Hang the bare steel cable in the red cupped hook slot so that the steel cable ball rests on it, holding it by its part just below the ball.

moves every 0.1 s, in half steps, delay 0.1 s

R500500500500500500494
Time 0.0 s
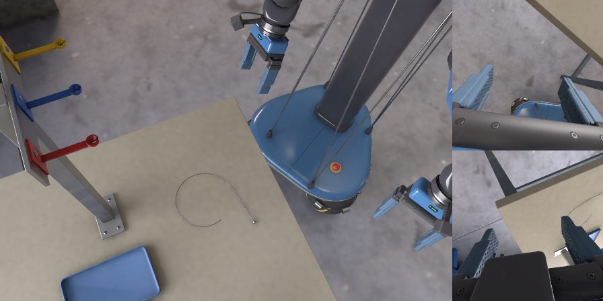C567 R526707386477589460536470412094e578671478 L602708293471591471423496564094e646675382

R500500491499502497500
R503500477496508489488
R504502455495514482500
R501502434494518477495
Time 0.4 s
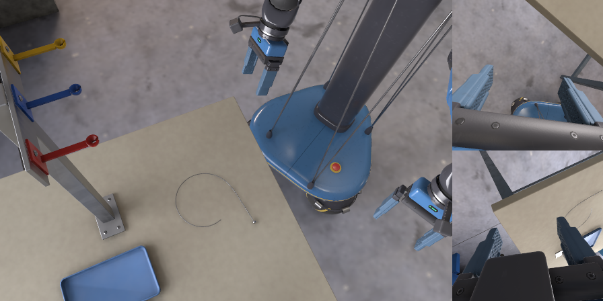C567 R526708383480589459530466411082e577671476 L602708293471591471423496564094e646675382

R500500422494520472500
R500500420494522472494
R500500420494522472500
R500502424496522471494
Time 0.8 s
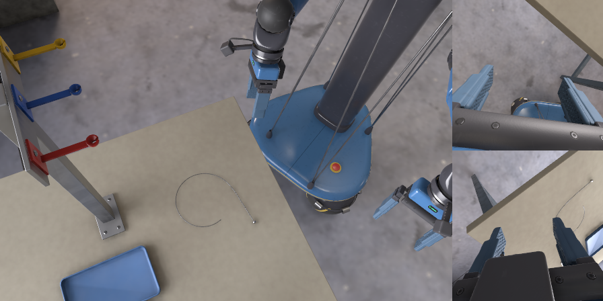C567 R526708365492590457508458410071e568675461 L601708293471591471423496564094e646675382

R499504426496522471500
R498508428496522471494
R498514432496522471500
R497518434496522471494
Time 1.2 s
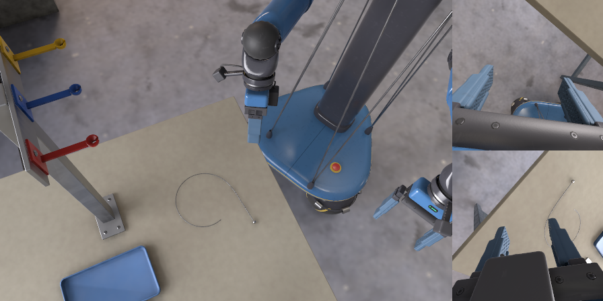C567 R526710349505589455482457412059e560675446 L602708293471591471423496564094e646675382

R497522438498522472500
R496524440498522472494
R497526443498522472500
R498526445501522471495
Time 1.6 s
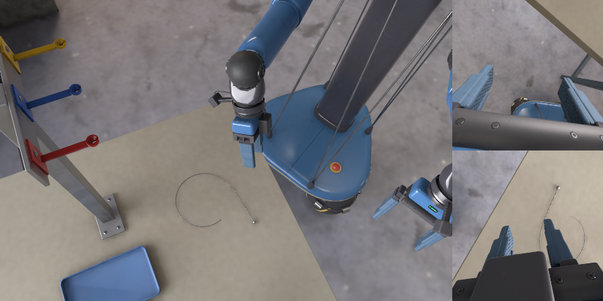C567 R525715335516586452458462417047e554672434 L602708293471591471423496564094e646675382

R497528447501522471500
R497528447500524473494
R499526448500524473500
R498526450500522473494
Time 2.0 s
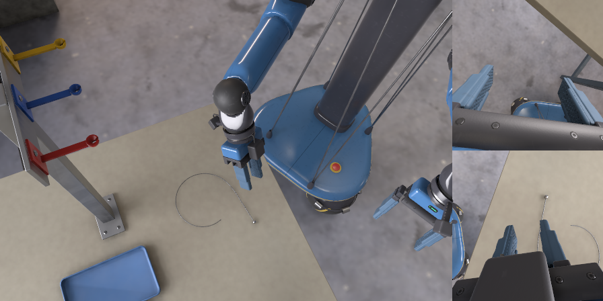C567 R525722322526582449437475427036e548668424 L602708293471591471423496564094e646675382

R500524451500524473500
R502522452500524473500
R501520458501522476500
R501516467501520480500
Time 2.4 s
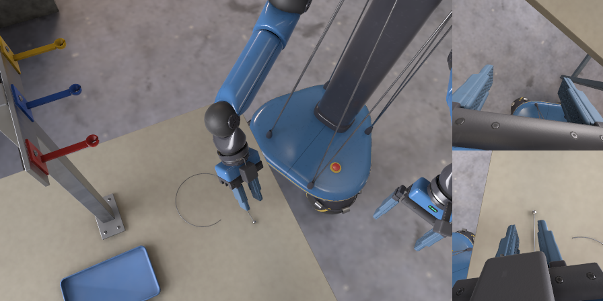C567 R525727311534576444421490439030e543663413 L602708293471591471423496564094e646675382

R501514476501516485500
R502510483501510489500
R501504489499506493500
hold
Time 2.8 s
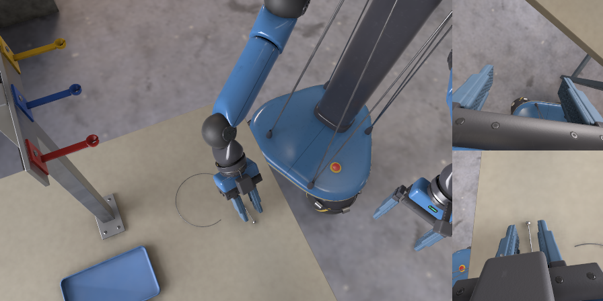C567 R525730306536572441415500448030e539658406 L602708293471591471423496564094e646675382

hold
R501500503500500500484
R501502503
R500506500
R500508500
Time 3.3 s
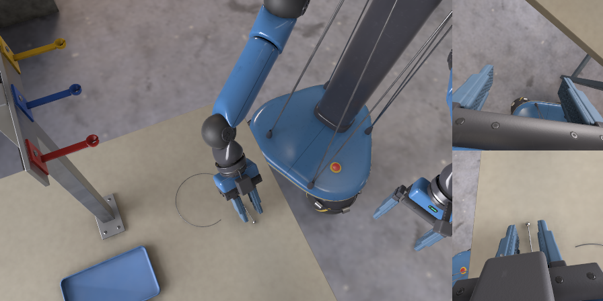C567 R525730306536572440414500449030e539657406 L602708293471591471423496564094e646675382

R499508502
R499506502
R500506500
R502508501
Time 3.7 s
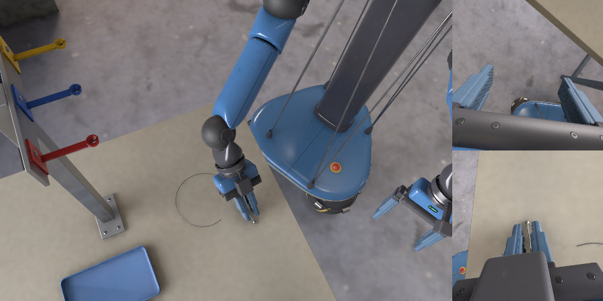C567 R525732306536572440414500449014e538657405 L602708293471591471423496564094e646675382

R502508501
R500508500
R500510500
R500500500
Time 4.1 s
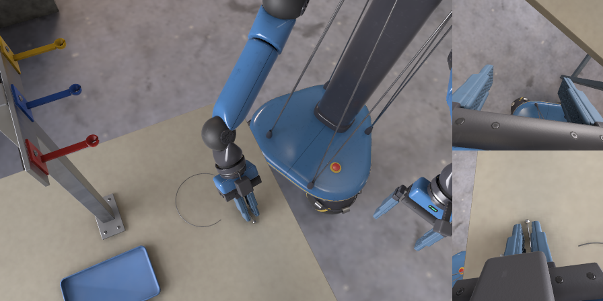C567 R525733306536571440414500449014e538656404 L602708293471591471423496564094e646675382

hold
hold
hold
hold
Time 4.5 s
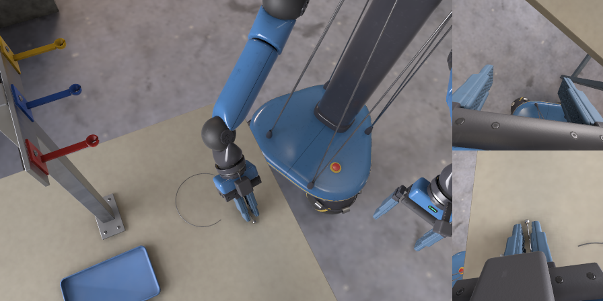C567 R525733306536572440414500449014e538656404 L602708293471591471423496564094e646675382

hold
R500500500500500500486
hold
hold
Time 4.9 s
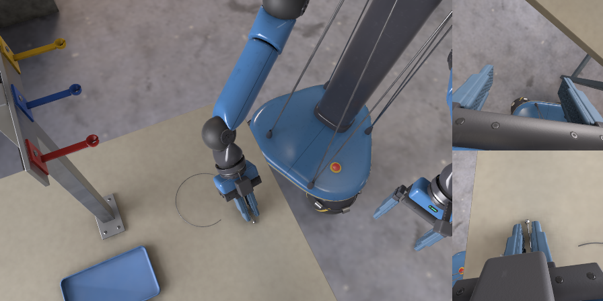C567 R525733306536572440414500449014e538656404 L602708293471591471423496564094e646675382

hold
hold
hold
R501496498499502502500
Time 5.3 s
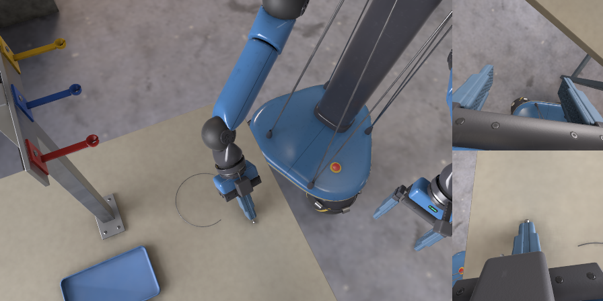C567 R525733306536572440414500449000e538656404 L602708293471591471423496564094e646675382

R499486497496506503500
R496472494494512504500
R493456492491518505500
R493448492488520505500
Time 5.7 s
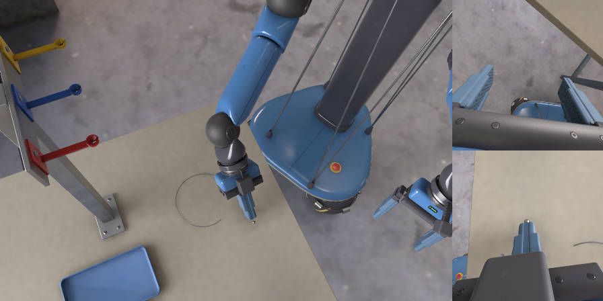C567 R525729305530571436411497455000e541659408 L602708293471591471423496564094e646675382

R494454495488518505500
R496468496491512505500
R496484498495506502500
R498496499
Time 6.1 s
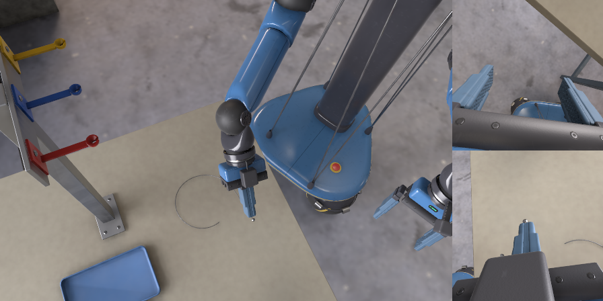C567 R523720304520566428407490466000e546665416 L602708293471591471423496564094e646675382

hold
hold
hold
R500496500
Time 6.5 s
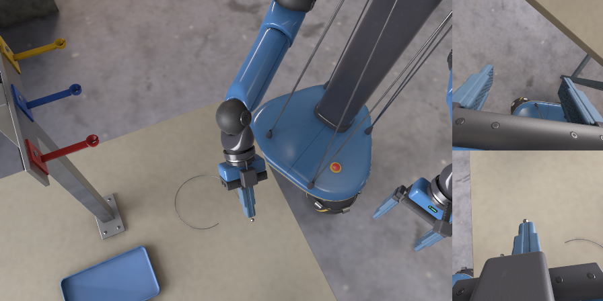C567 R523720304519566428406490466000e546665417 L601708293471591471423496564094e646675382

R496482498496506503500
R492464494493514505500
R487444491488522507500
R480428490482528509500
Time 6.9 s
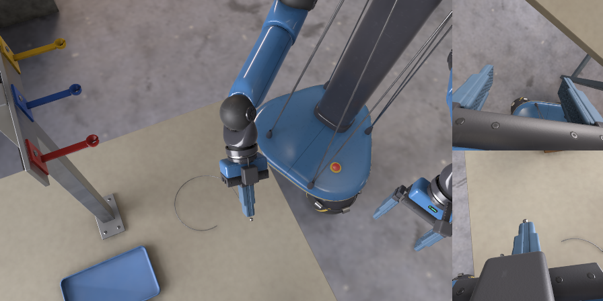C567 R522714303512564424405486474000e548666419 L601708293471591471423496564094e646675382

R477420488479530510500
R474420489479530510500
R471420490479528510500
R470420489479528512500
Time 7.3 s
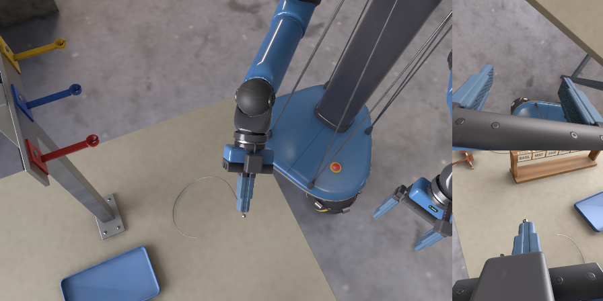C567 R516697300489552415403477498000e552669424 L602708293471591471423496564094e646675382

R470420492479528512500
R468418493477528511500
R468418493477528511500
R467418495477526511500
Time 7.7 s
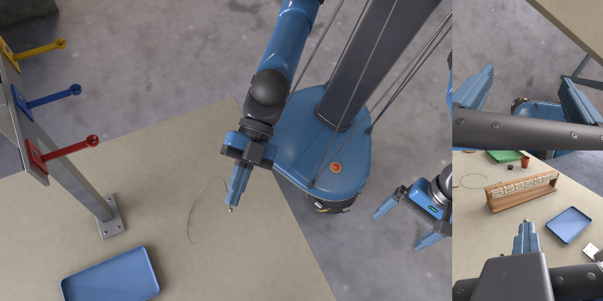C567 R509679299467535412407471523000e554670425 L602708293471591471423496564094e646675382

R464416496475526510500
R462416497474526512500
R459416498474524512500
R459416498475524510500
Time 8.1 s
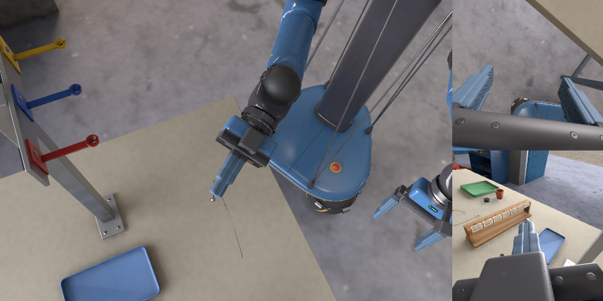C567 R501660298448515416417470547000e555669422 L602708293471591471423496564094e646675382

R460418500474526512500
R460418500472524511500
R460418500472522511500
R459418502474524512500
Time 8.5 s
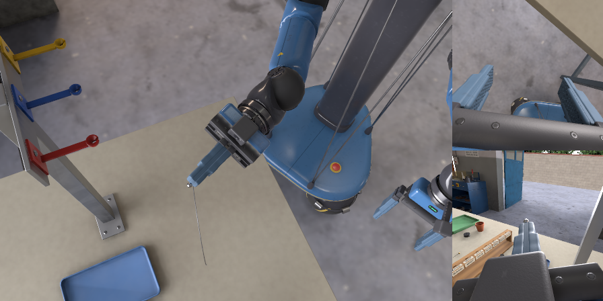C567 R492642297433494426429475566000e553666416 L602708293471591471423496564094e646675382

R460420505473524514500
R462422506471522513500
R463424506471522513500
R465426507473520514500
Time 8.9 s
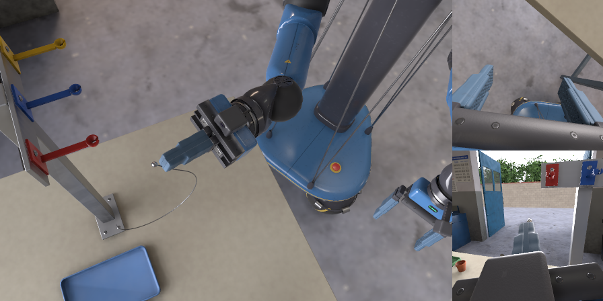C567 R483624298423473442444485582000e551661407 L602708293471591471423496564094e646675382

R470434507476518513500
R474446507477516511500
R479456507482512509500
R484466505488508507500
